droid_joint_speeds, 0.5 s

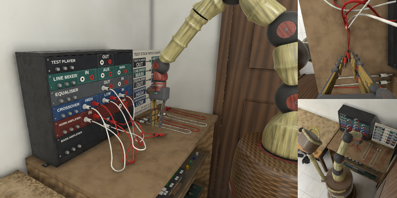R joints 25 16 24 100 8 41 83, 527 -203 83, 4 9 -100, 91 -42 0, 25. Torso joints 138. Base. Camera 396 724 461, 18 -95 -27, -98 -18 0

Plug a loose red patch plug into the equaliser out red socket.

[-0.02, 0.11, 0.07, -0.04, 0.07, -0.13, -0.07, 0.86, 0.000, 0.000, 0.000, 0.000]
